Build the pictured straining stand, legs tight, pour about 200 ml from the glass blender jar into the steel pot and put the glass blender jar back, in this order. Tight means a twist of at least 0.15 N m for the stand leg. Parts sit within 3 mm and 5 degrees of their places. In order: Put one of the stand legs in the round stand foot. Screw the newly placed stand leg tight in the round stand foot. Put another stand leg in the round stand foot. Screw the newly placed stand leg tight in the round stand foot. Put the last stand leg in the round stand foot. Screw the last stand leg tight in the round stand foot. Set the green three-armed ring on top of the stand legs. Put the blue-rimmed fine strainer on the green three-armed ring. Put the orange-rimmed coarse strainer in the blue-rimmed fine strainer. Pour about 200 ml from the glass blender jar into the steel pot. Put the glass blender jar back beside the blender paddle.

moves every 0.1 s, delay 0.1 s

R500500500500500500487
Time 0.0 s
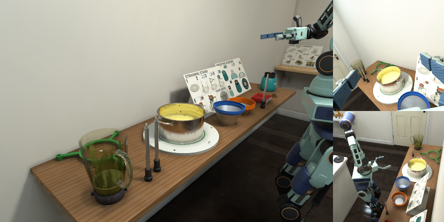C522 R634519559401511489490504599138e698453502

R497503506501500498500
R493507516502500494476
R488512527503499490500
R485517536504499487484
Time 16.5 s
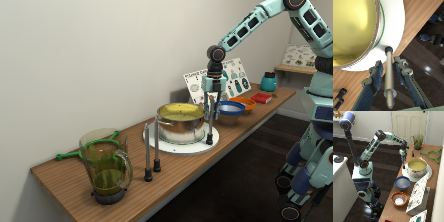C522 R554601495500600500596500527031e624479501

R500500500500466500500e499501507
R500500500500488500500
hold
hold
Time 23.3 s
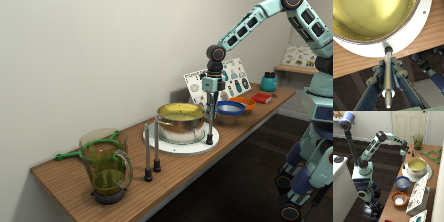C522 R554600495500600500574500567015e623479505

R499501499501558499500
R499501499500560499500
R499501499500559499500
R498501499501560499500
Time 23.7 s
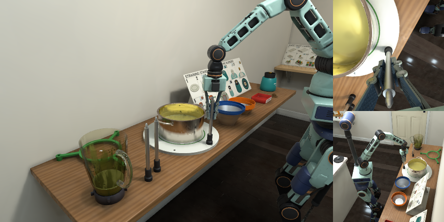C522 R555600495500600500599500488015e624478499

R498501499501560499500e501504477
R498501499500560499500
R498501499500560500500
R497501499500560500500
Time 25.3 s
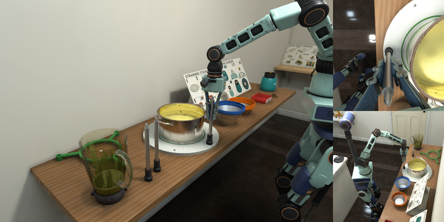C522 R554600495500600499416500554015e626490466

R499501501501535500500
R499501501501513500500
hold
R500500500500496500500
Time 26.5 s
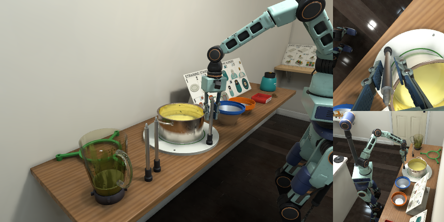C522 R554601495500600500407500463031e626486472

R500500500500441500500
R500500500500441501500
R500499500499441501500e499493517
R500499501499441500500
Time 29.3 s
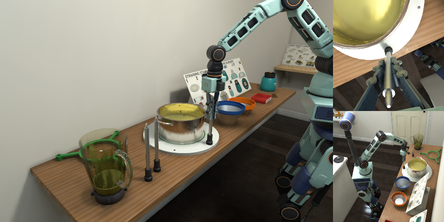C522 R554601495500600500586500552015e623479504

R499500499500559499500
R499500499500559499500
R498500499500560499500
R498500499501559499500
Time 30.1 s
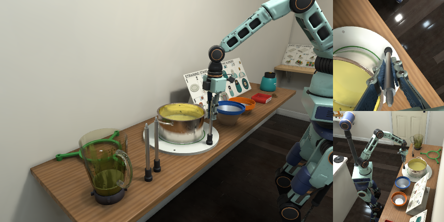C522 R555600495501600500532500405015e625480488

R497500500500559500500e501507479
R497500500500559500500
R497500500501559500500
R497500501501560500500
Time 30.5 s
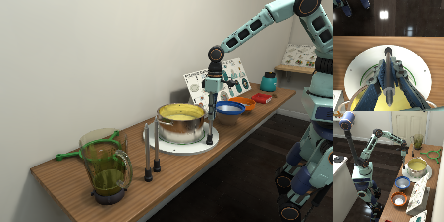C522 R555600495500600500446500416015e625482480

R497500501501560500500
R497501501501560500500e500512479
R498501501501560500500
R498501501501559500500
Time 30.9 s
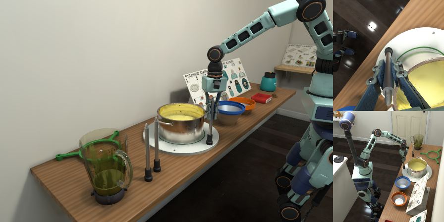C522 R555600495500600500401500490015e626486472

R498501501501560500500e500514480
R498501502500560500500
R499501501500557500500
R499501501500536500500
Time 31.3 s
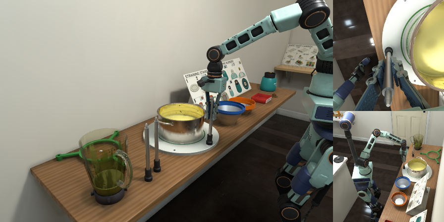C522 R554600495500600500429500570015e626491464

R500501502501513500500
hold
hold
R500501501500501499540
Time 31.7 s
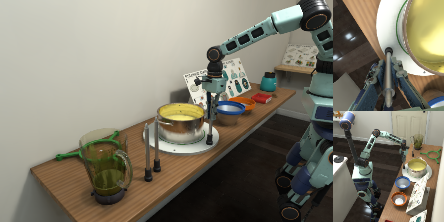C522 R554600495500600500445500584015e626493462

hold
hold
hold
hold
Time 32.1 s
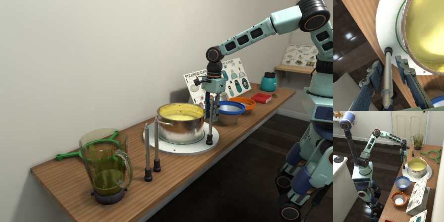C522 R554601495500600500446500584044e626493462

hold
R500498500
R500489500e504497498
R500477500e508492499
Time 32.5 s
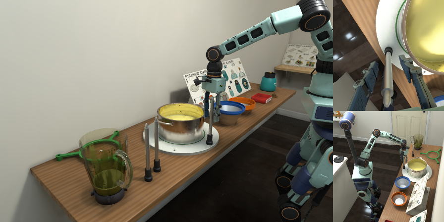C522 R554600495501600500446500584055e626493462

R500464500e511486502
R500455500500500500500
R499452500
R499454500
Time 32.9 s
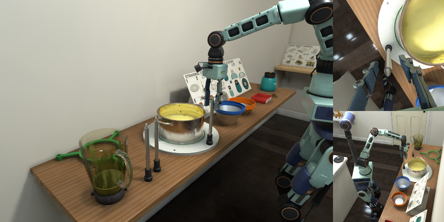C522 R554583495500600500446500584055e630487462

R500463500
R500475499
R500487500
hold
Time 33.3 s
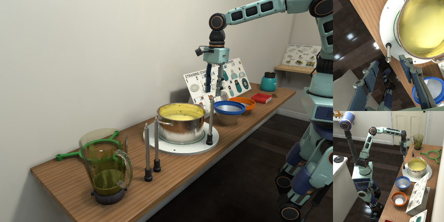C522 R554569495500600500446500584055e634482465

hold
hold
R502498489500495500500
R504496477500490500500
R506495466500486500500e514497488
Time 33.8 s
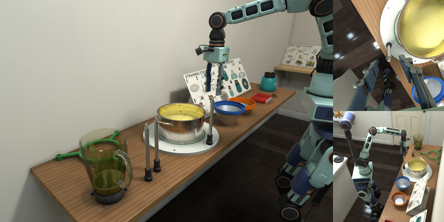C522 R554568494500600500444500583055e635481465

R508495458500482500500
R509498453500480500500
R509500452500480500500
R509502452500480500500
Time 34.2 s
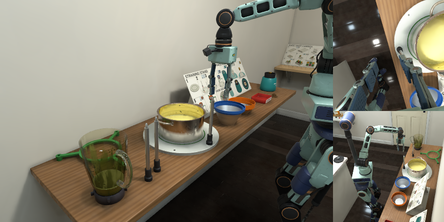C522 R557566476500600500424500566055e642479460

R510502453500480500500
R510503452500479500500
R510503452499480500500
R509503454499481500500e506506489
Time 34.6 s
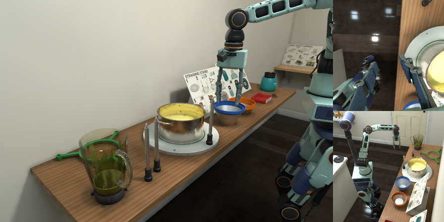C522 R561567455500600501408500539055e647479455

R509502457499481500500e505508488
R508502465500485500500e503506491
R505501476500490500500
R502500488499495500500
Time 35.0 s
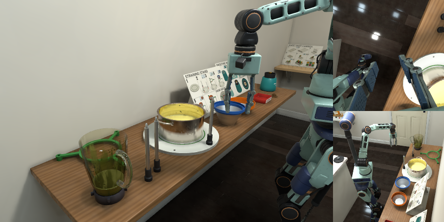C522 R564568436500600501401500513055e649482450

hold
hold
hold
B500501499
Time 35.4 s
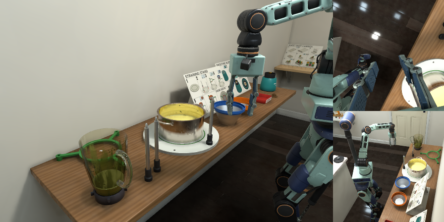C522 R565568433500600500400500508055e649482450

B501504498
B503507495
B504511492
R499501500 B505515490
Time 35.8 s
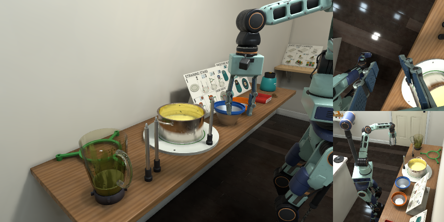C522 R563568433500600500400500509055e648482449

B506519488
B508523485
B509526483
B510528481
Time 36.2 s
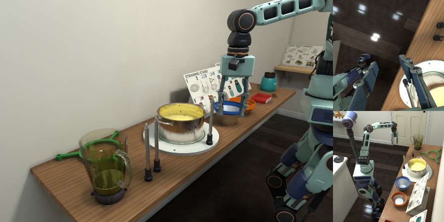C522 R555568432500600500401500513055e640482445

B510530479
B511533477
B512535476
B513536476
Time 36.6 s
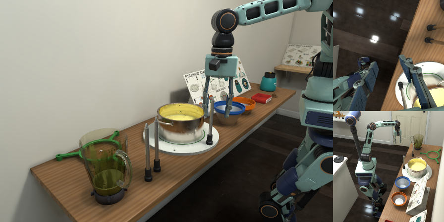C522 R542568430500600500402500519055e628482437

B513537476
B513537475
B514538474
B514537474
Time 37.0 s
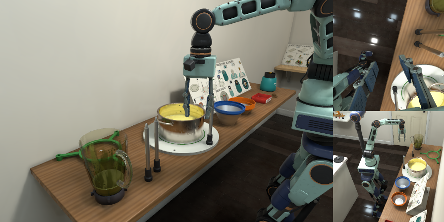C522 R526568429500600500404500526055e612482430

B513537475
B512536476
B512535477
B512533478
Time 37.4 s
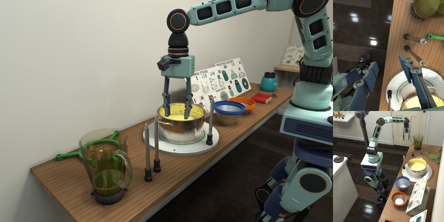C522 R509568429500600500406500534055e595482423

B511530479
B510528481
B509525483
B507522485
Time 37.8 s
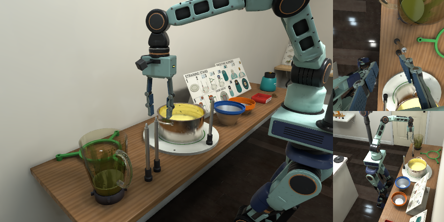C522 R495568430500600500408500540055e580482419

B506519487
B505516489
B504512492
B503508495
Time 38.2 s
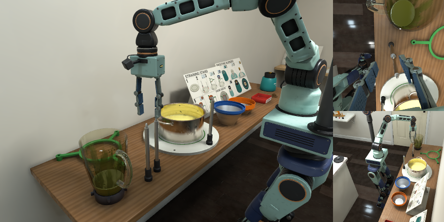C522 R486568431500600500410500543055e571482417

hold
hold
hold
hold
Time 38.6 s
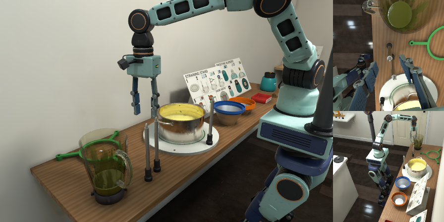C522 R484568432500600500410500544055e569482416

hold
R499510502
R499520504
R499530504
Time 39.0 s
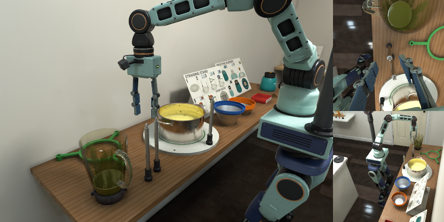C522 R484570432500600500410500544055e569483416

R500536502
R500541501
R500541501
R500541500
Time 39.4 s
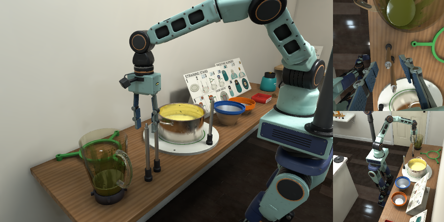C522 R484585433500600500410500544055e565487415

R500539500e490517494
R500531500
R501522500
R501511500
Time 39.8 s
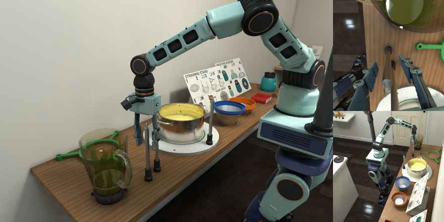C522 R484602433500600500410500544055e560494413

hold
hold
R500500500500500500460
R500500500500500500460
R500500500500500500460
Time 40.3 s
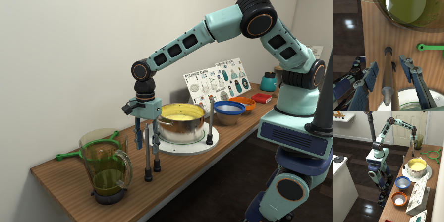C522 R484604433500600500410500544055e560495413

R500500500500500500460
R500500500500500500464
hold
hold
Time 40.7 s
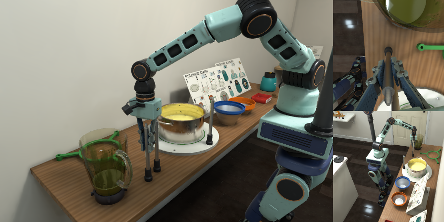C522 R484604433500600500410500544015e560495413

hold
hold
hold
R500493500
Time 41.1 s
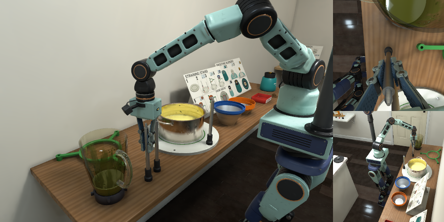C522 R484604433500600500410500544015e560495413

R499484500
R499474500
R500468499
R500466500
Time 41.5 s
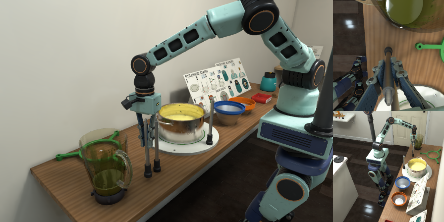C522 R484598433500600500410500544015e562492414

R500469500
R500476500
R500484500
R500492500
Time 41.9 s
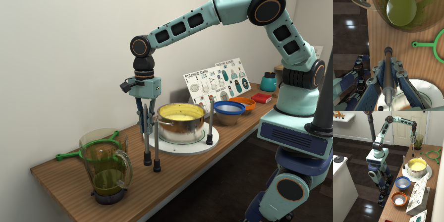C522 R484585433500600500410500544015e565487415

hold
hold
R500488501e502498499
R500474500e505494500
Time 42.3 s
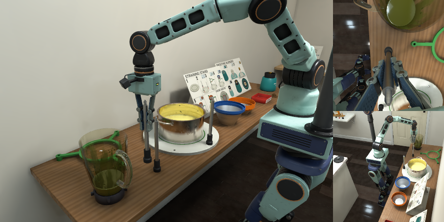C522 R484583433500600500410500544015e566486415

R500460499500499500500
R500452499
R500448500
R500447501
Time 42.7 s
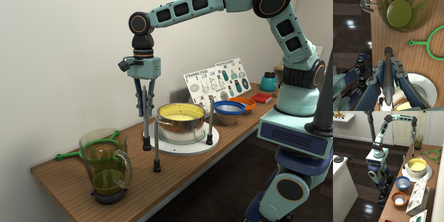C522 R484567433500600500410500544015e569482417

R499447503500497499500
R499450506500491499500
R498459517500475500500e497494517
R497471529499459501500e496494522
